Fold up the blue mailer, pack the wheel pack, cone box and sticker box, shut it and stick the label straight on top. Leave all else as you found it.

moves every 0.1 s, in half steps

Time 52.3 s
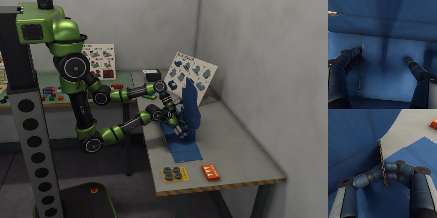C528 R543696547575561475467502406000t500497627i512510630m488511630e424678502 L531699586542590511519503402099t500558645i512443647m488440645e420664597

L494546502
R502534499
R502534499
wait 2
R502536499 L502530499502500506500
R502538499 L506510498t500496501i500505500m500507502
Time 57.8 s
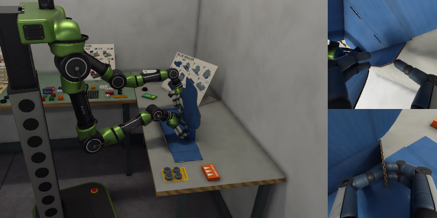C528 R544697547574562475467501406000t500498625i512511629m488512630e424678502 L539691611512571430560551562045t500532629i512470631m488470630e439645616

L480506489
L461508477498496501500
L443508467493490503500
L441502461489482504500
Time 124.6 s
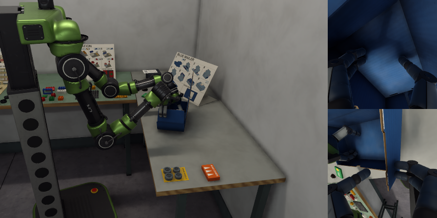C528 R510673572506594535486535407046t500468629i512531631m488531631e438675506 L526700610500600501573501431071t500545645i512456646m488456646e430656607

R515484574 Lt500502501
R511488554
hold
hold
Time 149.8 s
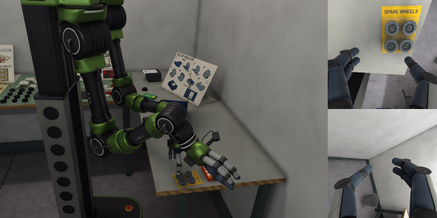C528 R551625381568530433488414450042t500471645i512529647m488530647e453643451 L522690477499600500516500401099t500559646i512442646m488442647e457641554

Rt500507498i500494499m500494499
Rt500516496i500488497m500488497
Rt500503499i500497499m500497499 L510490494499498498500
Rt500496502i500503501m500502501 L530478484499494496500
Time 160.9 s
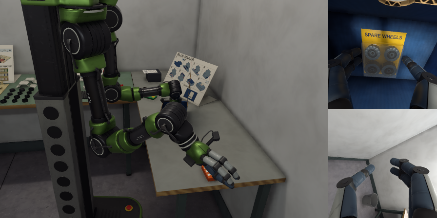C528 R551625381568530433488414450033t500474646i512525647m488525646e453643451 L525699600500600500512500599091t500555645i512446646m488446647e438644570

L498410501i500505500m500505500
L500372500t500494500i500505500m500505500
L496368495500502500500t500499500i500501500m500501500
L484382470498508494500t500494500i500504500m500504500
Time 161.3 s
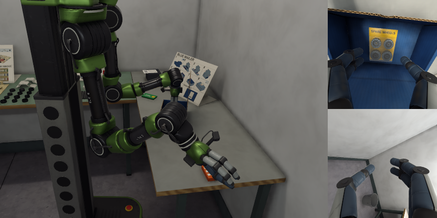C528 R551625381568530433488414450033t500474646i512525647m488525646e453643451 L525679600501600500513500599082t500549645i512450646m488451647e439644570

L470400441496518489500t500498500i500503500m500503500
L458424411497530486500t500494500i500505500m500504500
L455444393497540488500t500501500i500501500m500501500
L457462382498548490500
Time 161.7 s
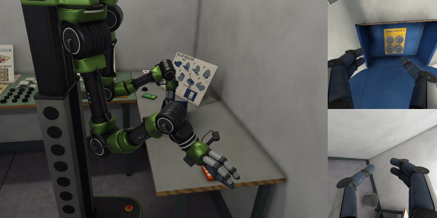C528 R551625381568530433488414450033t500474646i512525647m488525646e453643451 L520667587508600499527499596074t500545645i512454646m488454647e431644570

L463472375496554491500
L472482371497558493500
L477488369497560493500
L487496367497560493500
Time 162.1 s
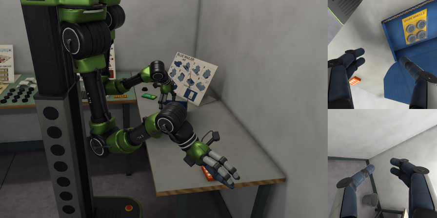C528 R551625381568530433488414450033t500474646i512525647m488525646e453643451 L515663563512599495560497580076t500547645i512454646m488454647e423642575

L494500367497558493500
L503506367497556493500
L512512368497552493500
L522518368497546493500
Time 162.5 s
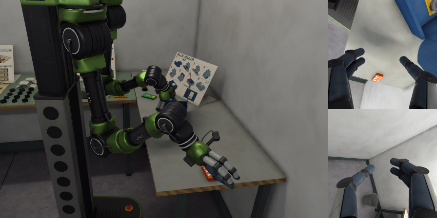C528 R551625381568530433488414450033t500474646i512525647m488525646e453643451 L516664540514599490582494557077t500547645i512454646m488454647e426643579

L532524371497542493500
L540528374497536493500
L548532377498532494500
L556536383499526496500
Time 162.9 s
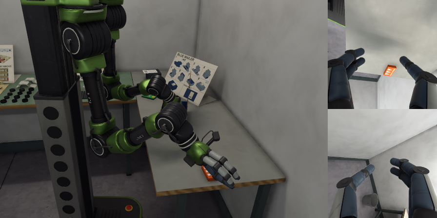C528 R551625381568530433488414450033t500474646i512525647m488525646e453643451 L524668519515598487592491539077t500547645i512454646m488454647e436644574

L565538388499524498500
L571542394501520497500
L577544398502516499500
L582548404505514502500
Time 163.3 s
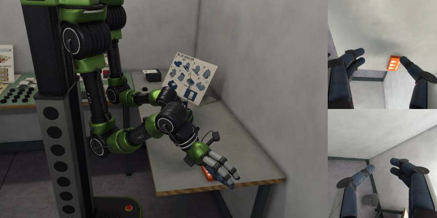C528 R551625381568530433488414450033t500474646i512525647m488525646e453643451 L536676501514598487596490528077t500547645i512454646m488454647e449643562

L586548409506512504500
L590550414509510507500
L595550419510508509500
L597552424514508514500
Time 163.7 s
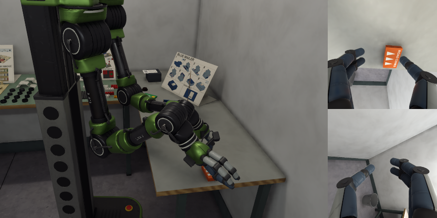C528 R551625381568530433488414450033t500474646i512525647m488525646e453643451 L552684486508599493597494522077t500547645i512454646m488454647e465638547

L596550433516506517500
L569534453514504514500
L538516476507502508500
hold
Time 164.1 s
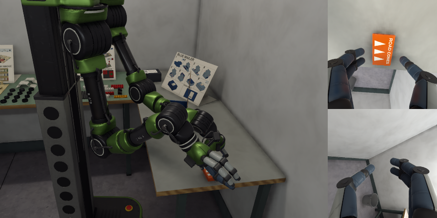C528 R551626381568530433488414450033t500474646i512525647m488525646e453643451 L563690478500600500598500519077t500547645i512454646m488454647e481627533

hold
L499498503
hold
hold
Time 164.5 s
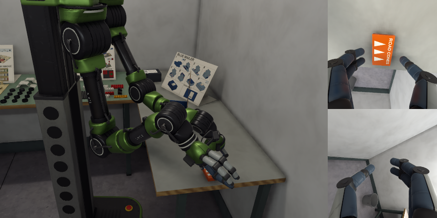C528 R551625382568530433488414450033t500474646i512525647m488525646e453643451 L563690479500600500598500519077t500547645i512454646m488454647e481627533

L500512500500498500500
L498528501
L496546501500496500500
L497554503t500497500i500503500m500503500
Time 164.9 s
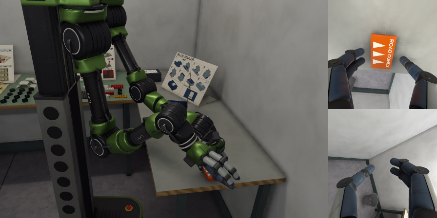C528 R551625381568530433488414450033t500474646i512525647m488525646e453643451 L563694478500600500598500520077t500547645i512454646m488454647e482626532

L499546503i500502500m500502500
L499532503t500492500i500506500m500506500
L498514501t500499500i500501500m500501500
Lt500493500i500506500m500506500
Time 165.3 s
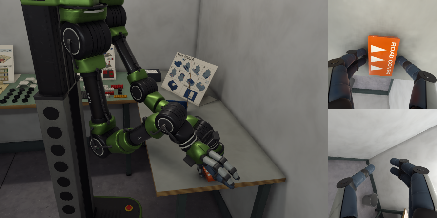C528 R551625381568530433488414450033t500474646i512525647m488525646e453643451 L563701478500600500598500521068t500542645i512457646m488457646e483624531

Lt500488498i500511499m500511499
Lt500481497i500516499m500516499
Lt500482496i500516498m500516498
Lt500485497i500516498m500516498
Lt500485497i500516498
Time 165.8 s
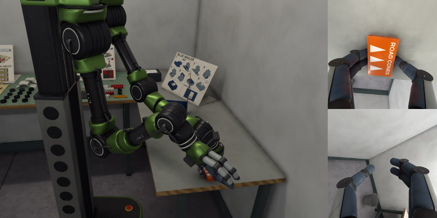C528 R551625381568530433488414450033t500474646i512525647m488525646e453643451 L563701478499600500598501521049t500531644i512465646m488465646e483624531

Lm500516498
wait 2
L495462509504494500500
L487422516508488503500
L466400538503482501500
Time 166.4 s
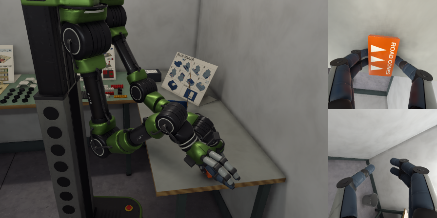C528 R551625381568530433488414450033t500474646i512525647m488525646e453643451 L562696479499600502597501524049t500532644i512466646m488466646e482625532

L440408561497478497500
L420428586493476492500
L415438595490478491500
L414448602491480493500
